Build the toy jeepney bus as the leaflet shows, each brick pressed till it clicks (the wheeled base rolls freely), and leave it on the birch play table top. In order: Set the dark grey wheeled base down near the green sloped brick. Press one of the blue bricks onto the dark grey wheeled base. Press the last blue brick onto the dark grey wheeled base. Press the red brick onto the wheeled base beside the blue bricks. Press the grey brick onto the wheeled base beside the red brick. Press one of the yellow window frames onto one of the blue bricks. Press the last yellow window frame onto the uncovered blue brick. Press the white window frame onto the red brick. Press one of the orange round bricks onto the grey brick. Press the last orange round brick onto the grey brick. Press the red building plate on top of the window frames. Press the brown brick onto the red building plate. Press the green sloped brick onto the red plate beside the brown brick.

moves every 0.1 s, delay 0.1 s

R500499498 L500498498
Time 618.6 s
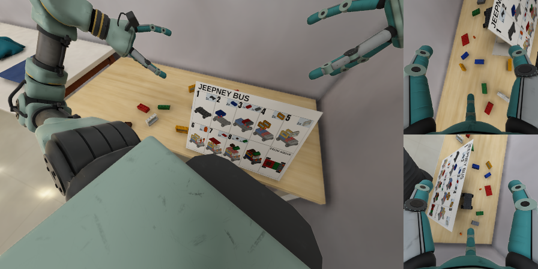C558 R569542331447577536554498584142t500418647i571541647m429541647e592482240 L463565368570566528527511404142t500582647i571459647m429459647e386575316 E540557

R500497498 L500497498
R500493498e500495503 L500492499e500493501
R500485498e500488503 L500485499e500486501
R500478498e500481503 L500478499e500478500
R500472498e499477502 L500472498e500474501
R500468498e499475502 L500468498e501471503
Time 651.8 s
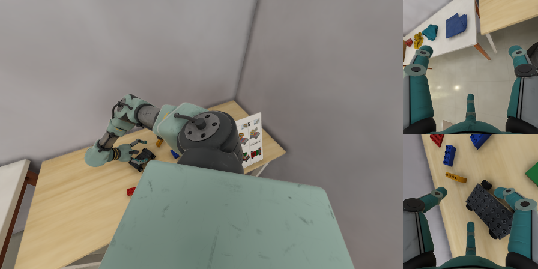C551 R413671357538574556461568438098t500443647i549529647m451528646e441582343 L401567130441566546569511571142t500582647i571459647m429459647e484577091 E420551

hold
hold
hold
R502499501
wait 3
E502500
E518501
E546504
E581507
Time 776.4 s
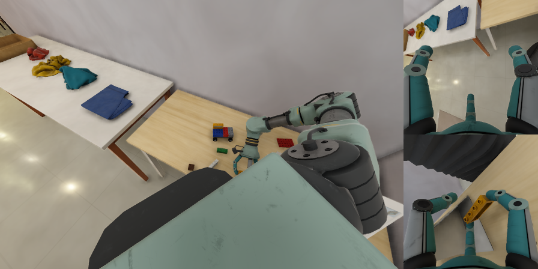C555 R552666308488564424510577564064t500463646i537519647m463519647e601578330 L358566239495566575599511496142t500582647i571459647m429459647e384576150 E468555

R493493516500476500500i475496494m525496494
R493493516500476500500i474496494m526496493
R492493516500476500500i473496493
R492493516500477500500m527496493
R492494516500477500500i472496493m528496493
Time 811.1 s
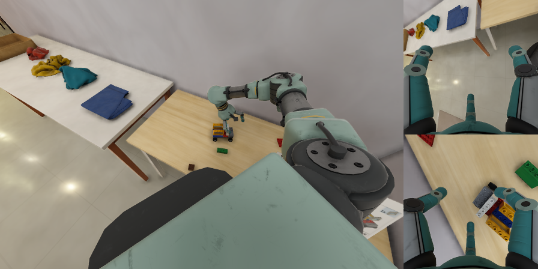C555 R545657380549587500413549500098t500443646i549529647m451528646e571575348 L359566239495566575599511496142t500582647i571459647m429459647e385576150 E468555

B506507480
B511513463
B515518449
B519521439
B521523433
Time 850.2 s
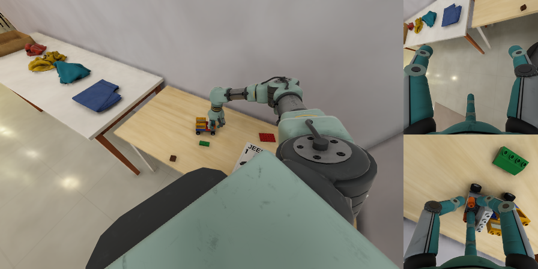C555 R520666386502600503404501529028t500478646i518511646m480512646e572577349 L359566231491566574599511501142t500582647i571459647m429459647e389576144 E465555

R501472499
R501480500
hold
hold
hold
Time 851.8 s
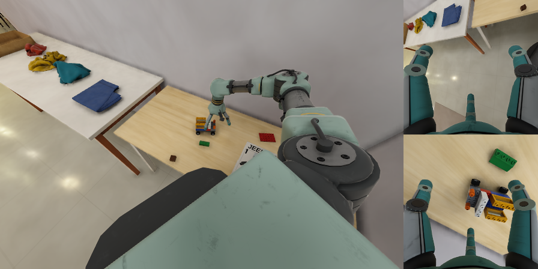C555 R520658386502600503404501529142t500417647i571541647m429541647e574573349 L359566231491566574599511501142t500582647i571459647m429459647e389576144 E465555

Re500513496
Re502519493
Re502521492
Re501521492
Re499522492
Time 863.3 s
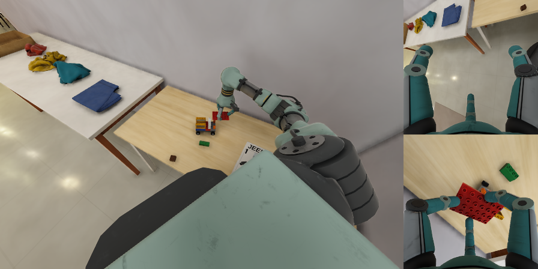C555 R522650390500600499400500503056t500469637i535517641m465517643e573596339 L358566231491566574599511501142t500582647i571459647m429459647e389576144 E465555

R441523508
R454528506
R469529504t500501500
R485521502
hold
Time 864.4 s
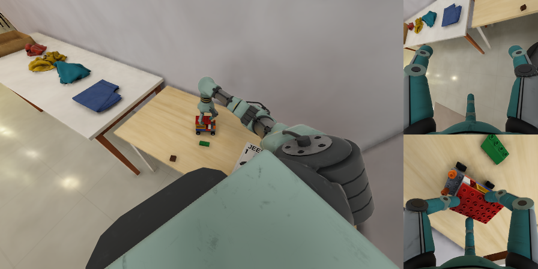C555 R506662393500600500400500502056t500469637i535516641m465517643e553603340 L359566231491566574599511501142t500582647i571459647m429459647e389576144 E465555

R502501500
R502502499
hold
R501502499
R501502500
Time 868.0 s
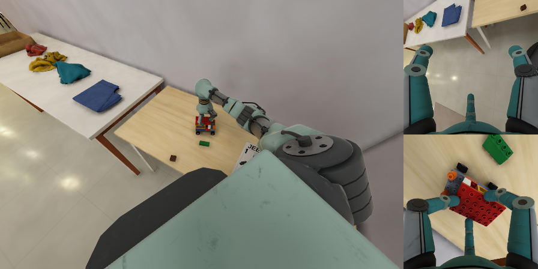C555 R505665394509600500400509504056t500469639i536512640m465514640e546603342 L358566232491566574599511501142t500582647i571459647m429459647e389576145 E465555

R504520498
R504522499t500516491i468491488m530489489
R504522499
Rt500516493i470493490m529491491
R505521498498500498500t500513495i474495494m524494495
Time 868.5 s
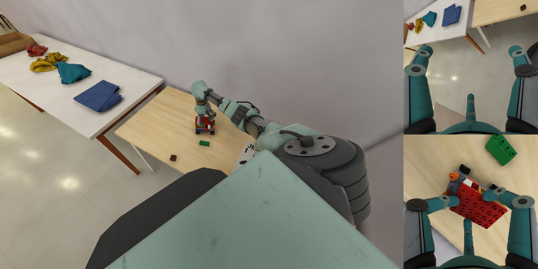C555 R505666396514599501401514504055t500468638i536510638m465512639e543603344 L359566233491566575599511502142t500582647i571459647m429459647e389576147 E465555

R505520498t500509496i479498496m520497497
R505514498498500500500t500506498i483501499m515500500
R506507498498500502500t500504499i491498500m508499501
R506502498498500505500t500501500i496500501m504500501
R505498498499499506500t500500501i500500501m501499501
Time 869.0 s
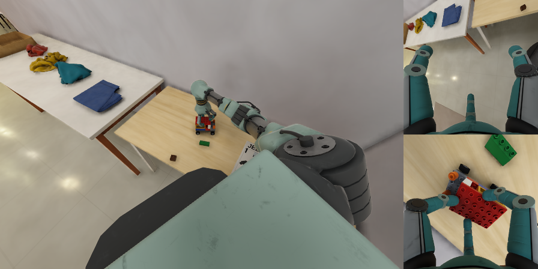C555 R506665394511599500401511504057t500467638i537510639m464512640e546603342 L359566232491566574599511501142t500582647i571459647m429459647e389576145 E465555

R503496498500499506500t500499502i501500502m499500502
R503495498t500497504i503501504m498501504
R502496498500500503500t500496506i504502506m497501506
R501497499t500487508i506509506m492509506
R501497499t500485506i503510504m495510503
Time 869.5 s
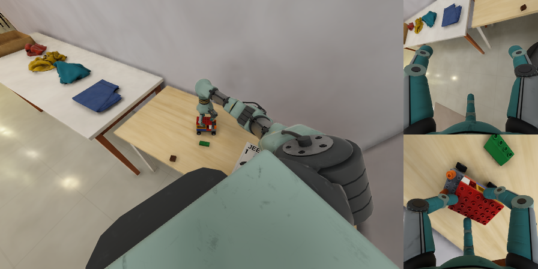C555 R506663393506600500400506504067t500462644i542513645m460515646e550603341 L359566231491566574599511501142t500582647i571459647m429459647e389576144 E465555

R501498499t500485504i501509502m498508501
R501498499t500488501i500506500m500504499
R501496499t500492500m500502500
R501492499t500496500i500502500
R502487499t500500499m500501500
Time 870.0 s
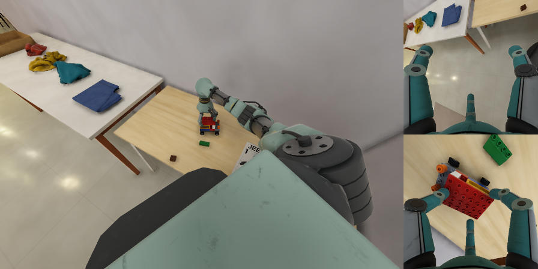C555 R506662393506600500400506503085t500445648i543523647m458523647e550602341 L359566231491566574599511501142t500582647i571459647m429459647e389576144 E465555

R501481499t500505499
R501477499t500506499
R501477499t500505500
R501479500
R501486500
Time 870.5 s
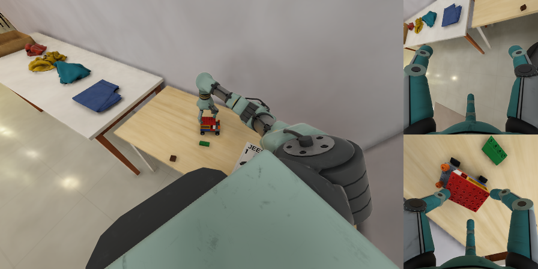C555 R506654393505600500400505504082t500450647i543524647m458524647e553599343 L359566231491566574599511501142t500582647i571459647m429459647e389576144 E465555

R501492500
hold
hold
R501499499
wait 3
R502499499
hold
hold
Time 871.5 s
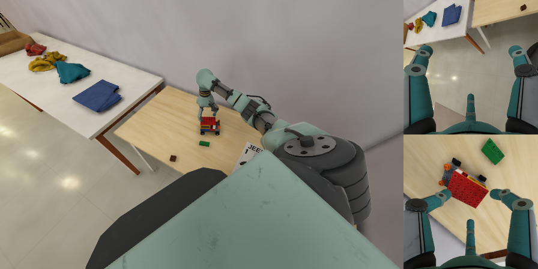C555 R506652393505600500400505504081t500451647i543524647m458524647e553598344 L359566231491566574599511501142t500582647i571459647m429459647e389576144 E465555

hold
Ri500501500m500501500
Rt500495501i504503501m496503501
Rt500484502i513508502m487508502
Rt500473501i522513501m477513501
Rt500475499i523514499m477513499
Rt500483498i517510498m483510498
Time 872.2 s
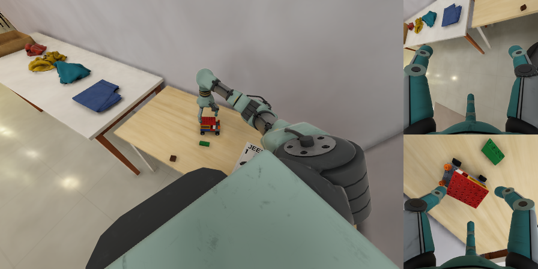C555 R506652393505600500400505504120t500431649i559534649m441534649e553598344 L359566231491566574599511501142t500582647i571459647m429459647e389576144 E465555

Rt500491498
hold
hold
R501500500500500499500t500506500i496498500m504498500
R501501500t500514500i489494500m511494500
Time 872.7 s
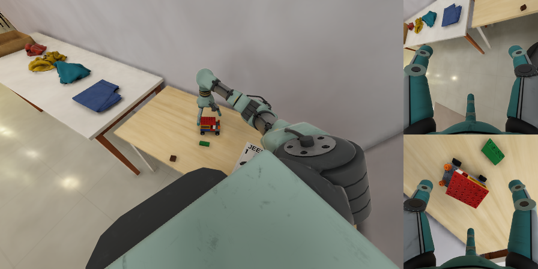C555 R506652393505600500400505504142t500419647i570541647m430541647e553598344 L359566231491566574599511501142t500582647i571459647m429459647e389576144 E465555

R501501499500500498500
R501501499t500509499i491495499m508495499
R501501499t500506499i491495499m509495499
R501502499500500499500t500504500i491494500m509495500
R501502499500499498500t500505500i490494500m510494500
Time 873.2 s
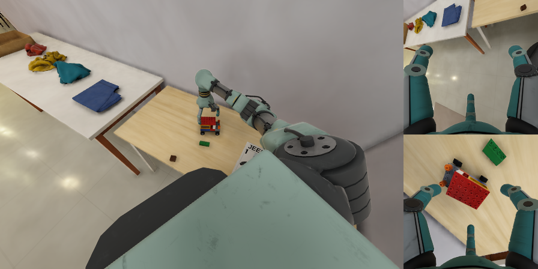C555 R506653393507600500400507504114t500434646i556532647m444532647e552598344 L359566231491566574599511501142t500582647i571459647m429459647e389576144 E465555

Rt500506500i489494500m510494500
R501501500500500498500t500508500i490494500m510494500
R502501500t500508500i490494500m510494500
R502501499500500498500t500508500i490494500m510494500
R502501499t500508500i490494500m510494500
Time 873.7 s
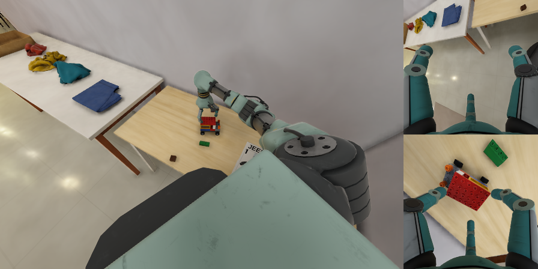C555 R506654393510599499401510503085t500444646i541524647m458524647e550599344 L359566231491566574599511501142t500582647i571459647m429459647e389576144 E465555

R501501499500500498500t500509500i490494500m510494500
R501501500t500511500i489494500m511494500
R501501500500500498500t500512500i489494500m511494500
R502501499t500512500i489494500m511494500
R502501499t500512500i489494500m511494500
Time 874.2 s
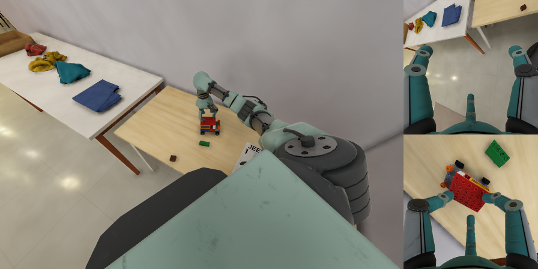C555 R506655393513599499401513503051t500460646i526515647m474515647e549599344 L359566231491566574599511501142t500582647i571459647m429459647e389576144 E465555

R502502499500500499500t500512500i495497500m506496500
R501502499500500498500t500512500i495497500m505497500
Rt500512500m503498500
R501501500500500498500t500502499i494496498m506497498
R501501500t500510496i483490492m517490492
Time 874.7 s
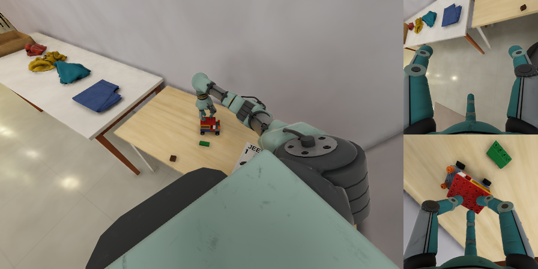C555 R507656393515599499401515503025t500478646i517510647m483510647e548599344 L359566231491566574599511501142t500582647i571459647m429459647e389576144 E465555

R501501499500499498500t500501500i498499499m503498499
R502501499t500510497i491495495m509495495
R502501499t500498502i508505504m492505504
R502502499500500499500t500499502i507504503
R501502499500500498500
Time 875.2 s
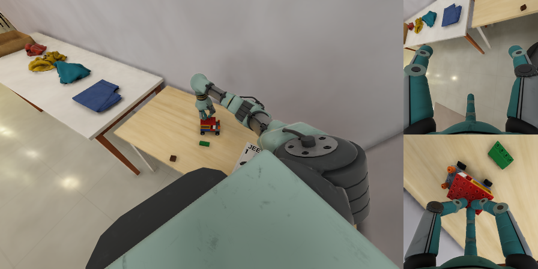C555 R507657393517598499402518502010t500483645i510506644m490506644e547599344 L359566231491566574599511501142t500582647i571459647m429459647e389576144 E465555

hold
R501501500500500498500
hold
R502501499500500498500m499500500
R502501499
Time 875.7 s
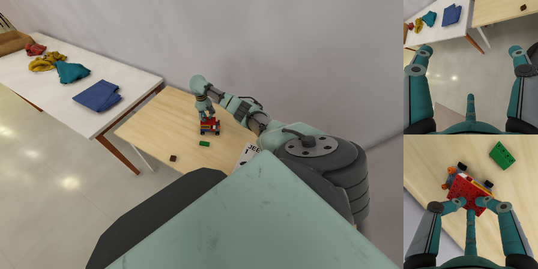C555 R507658393521598499402521502021t500481647i516509646m485509647e545599344 L359566231491566574599511501142t500582647i571459647m429459647e389576144 E465555

R502502499500500498500
hold
R501501500500500499500
R501501500500500499500
R501501499500500498500
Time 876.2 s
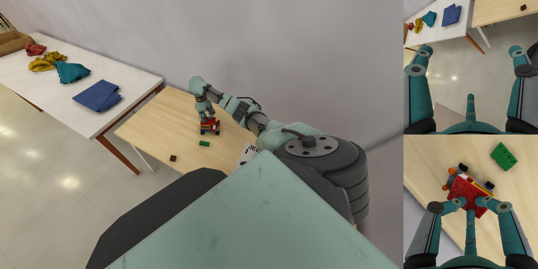C555 R507659393523597499403523502021t500481647i516509646m484509647e544599344 L359566231491566574599511501142t500582647i571459647m429459647e389576144 E465555

R501501499
R502503499
R502505500
R502507499
R501508499
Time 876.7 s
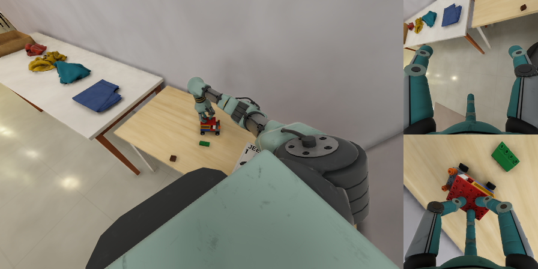C555 R508661393524597499403524502021t500481647i516509646m484509647e543600343 L359566231491566574599511501142t500582647i571459647m429459647e389576144 E465555

R501508499
R501510499
R502512499m500503501
R502514498i500504502m499505502
R503517498i501506503
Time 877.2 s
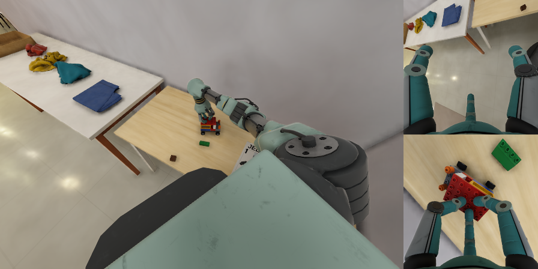C555 R507662394524597500403524502017t500481647i515504644m485504644e542600344 L359566232491566575599511502142t500582647i571459647m429459647e389576145 E465555

R503519498i502507504m498508504
R504521498i502508504m497509504
R504524498t500501500i502509505m497510504
Ri503510505m496511505
R505523498i503511505m496512505
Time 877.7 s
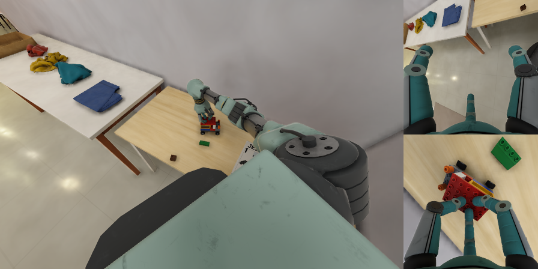C555 R506663396524597501403524503017t500481647i515504644m486504644e540600346 L359566233491566575599511502142t500582647i571459647m429459647e389576147 E465555

R506518498i504512506m495513505
R506512498i504513506m495514506
R506507498i504514506m494515506
R506502498t500501500i504515506m494516506
R506500497i504515506m493515505e504505497
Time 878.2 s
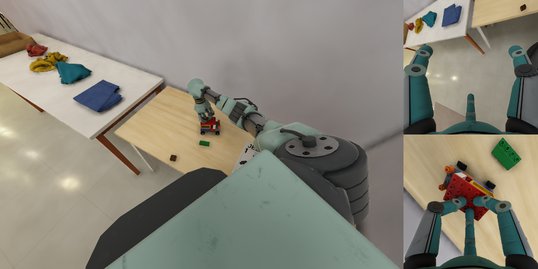C555 R507662395524597500403524502018t500482647i515508646m486508646e542600345 L359566232491566574599511501142t500582647i571459647m429459647e389576145 E465555

R506499497500500499500t500499500m492513504
R505497497t500499500
R505495498i506504502m493505502
R504490498i506501501m494501501
R503486499t500497500i507500500m493499500
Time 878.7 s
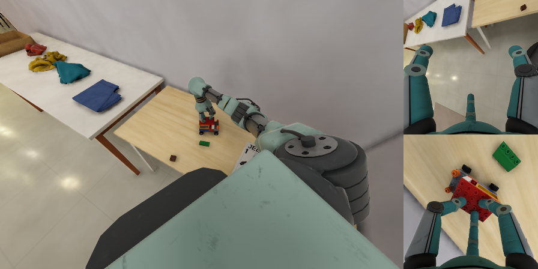C555 R508660393524597499403524502032t500481647i517520650m482520649e544600343 L359566231491566574599511501142t500582647i571459647m429459647e389576144 E465555

R501483499t500493500i506497498m494497499
R500483499i503495497m498495497
R500488499i501495497m500495497
Rm502496498
hold
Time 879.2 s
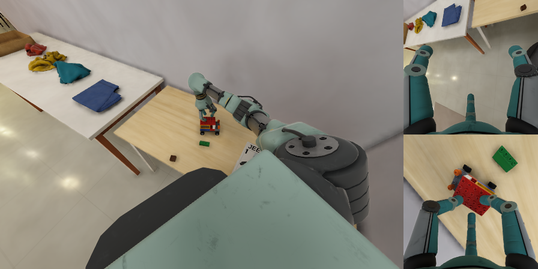C555 R508654393525597500403525502037t500475647i522514647m477515647e545598344 L359566231491566574599511501142t500582647i571459647m429459647e389576144 E465555

hold
R496493494500496499500t500495500i504502500m496501500
R490488487500492498500t500492500i507504500m493504500
R484489479500487496500
R479494473500483494500
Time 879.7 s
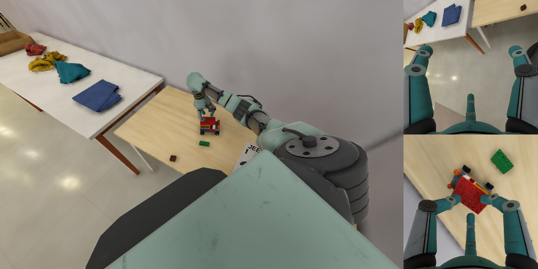C555 R504651388528596502404528492049t500467647i528517647m472517646e545598344 L359566231491566574599511501142t500582647i571459647m429459647e389576144 E465555

R477500470501480493500m498501500e491499501
R475502469502479493500t500499500e490496503
R477505469502479493500e489495503
R477506469502479493500e486496502
R477507469502479493500e484497501
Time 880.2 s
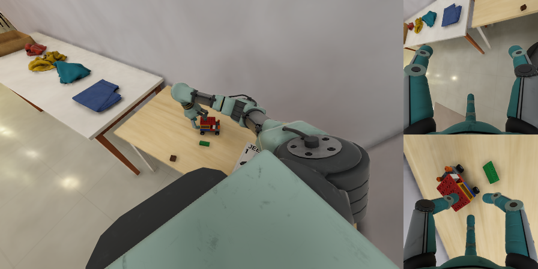C555 R495653377535593514414538466052t500466647i529517647m471517646e541597345 L359566231491566574599511501142t500582647i571459647m429459647e389576144 E465555

R477507470502479494500
R477509470503478494500
R477509470504478495500e480504496
R478510470504479495500
R478509470504479495500
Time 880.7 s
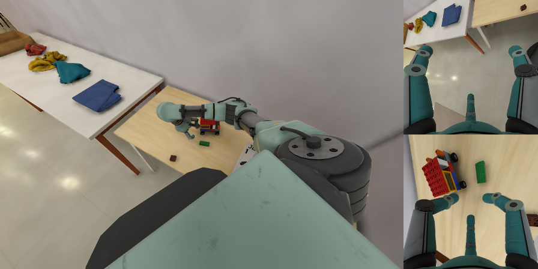C555 R484657364536588531433547443052t500466647i529517647m471517646e533598344 L359566231491566574599511501142t500582647i571459647m429459647e389576144 E465555

R478511470505479495500e477505493
R478511470505479495500e477505492
R479512470506479496500e478508490
R479513470506479496500e480515486
R480514470506479497500
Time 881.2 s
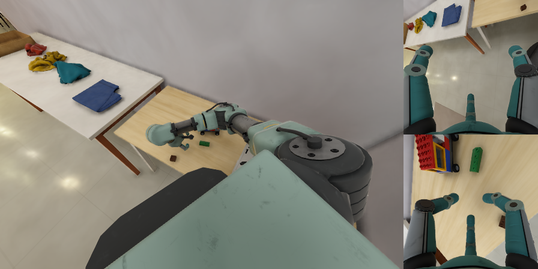C555 R474662352529582549458557430052t500466647i529517647m471517646e524602340 L359566231491566574599511501142t500582647i571459647m429459647e389576144 E465555

R480514471506479497500
R480515472506479498500
R481518473507479498500
R484520478506482499500
R489521483505486499500
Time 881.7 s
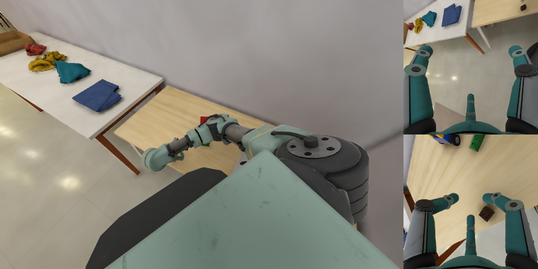C555 R464670340514575564485566426052t500466647i529517647m471517646e518609332 L359566231491566574599511501142t500582647i571459647m429459647e389576144 E465555

R494514490503491500500
R498507495501496500500
hold
R501499500
hold
hold
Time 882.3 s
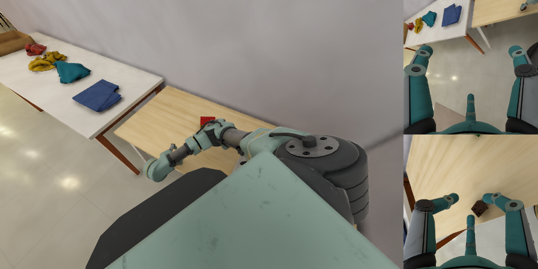C555 R462673338510574566489567426052t500466647i529517647m471517646e517611330 L359566232491566574599511501142t500582647i571459647m429459647e389575144 E465555

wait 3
R502498501
hold
hold
R501499499
hold
R497503501
R491511504
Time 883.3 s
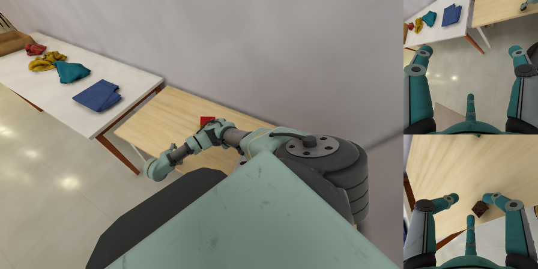C555 R462674338511574566489567426052t500466647i529517647m471517646e517611330 L359566232491566574599511501142t500582647i571459647m429459647e389576144 E465555

R488518505500501500500
R491521503
R496519501
R500512500
hold
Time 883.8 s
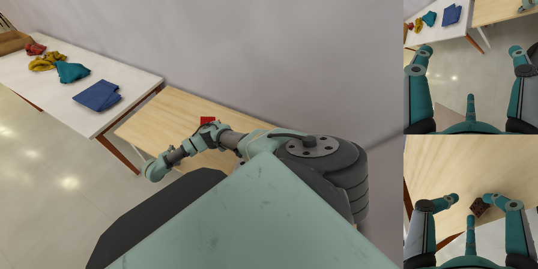C555 R459681340512574566488567427052t500466647i529517647m471517646e512612327 L359566232491566574599511501142t500582647i571459647m429459647e389576144 E465555

hold
hold
Rt500504500i497498500m503498500
Rt500512500i490494500m510494500
Rt500512500i490494500m510494500
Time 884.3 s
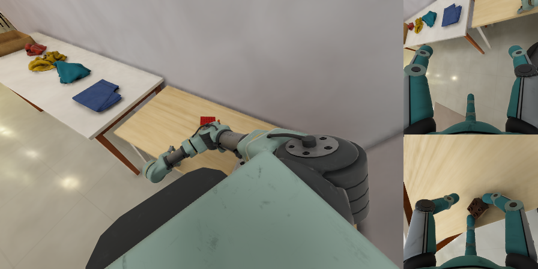C555 R459682340511574566488567427045t500470647i526516647m473515647e512612327 L359566232491566574599511501142t500582647i571459647m429459647e389576144 E465555

Rt500511500i490494500m510494500
Rt500505498i492496497m507496497
Rt500512493i481490489m519490489
Rt500519489i471485481m529485481
Rt500516490i471487481
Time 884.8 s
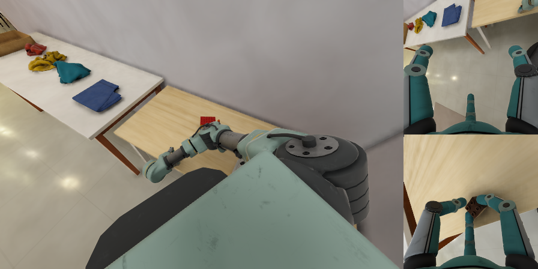C555 R459682340511574566488567427019t500490640i520505644m479505644e512612327 L359566232491566574599511501142t500582647i571459647m429459647e389576144 E465555

Rt500511494i470489481m530490482
Ri469489481m531490481
Rt500509495
R501496499i469490481
R501493499
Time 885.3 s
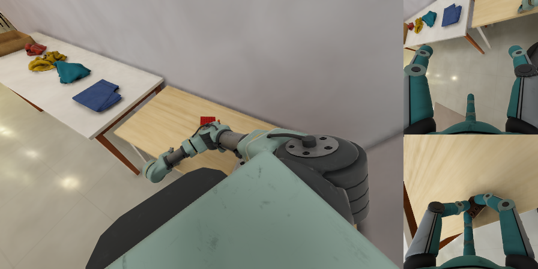C555 R459682340511574566488567427018t500490640i520505644m479505644e512612327 L359566232491566574599511501142t500582647i571459647m429459647e389576144 E465555

R501486500
R501480501
R501476500
R502476500i469491481
R502483499m532491481
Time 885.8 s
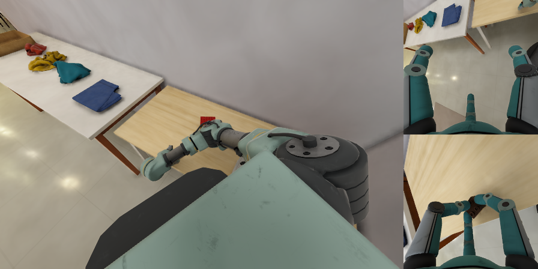C555 R459673340511575566488567426018t500490640i520505644m479505644e514611329 L359566232491566574599511501142t500582647i571459647m429459647e389576144 E465555

R501490500
Ri468491480
R501498500t500508495
Rm532491480
R502498500
R508490507i468492480
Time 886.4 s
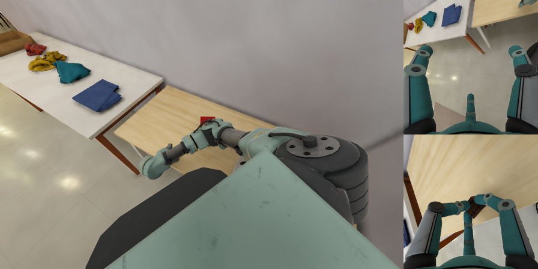C555 R459672340511574566488567426018t500490640i520505644m479505644e514610330 L359566232491566574599511501142t500582647i571459647m429459647e389576144 E465555

R515481515
R525474527499498501500
R532472535498497501500m532492480
R538473542498496500500e544469533
R540475544498496500500
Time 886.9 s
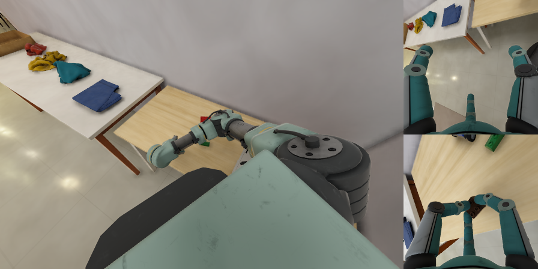C555 R469663352509576565490565425018t500490640i520505644m479505644e527603340 L359566232491566574599511501142t500582647i571459647m429459647e389576144 E465555

R540477544497497500500
R540479544497497500500m533492480
R540480545498497500500i467492480
R541482546498496500500t500508496
R542485546498496500500
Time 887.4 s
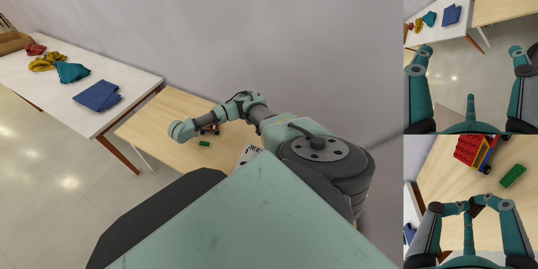C555 R486654371506578562494563422018t500490640i520505644m479505644e549589349 L359566231491566574599511501142t500582647i571459647m429459647e389576144 E465555

R542488546498496500500
R542495546498496500500
R540501544498497500500
R532511535498497501500
R522518523t500507496
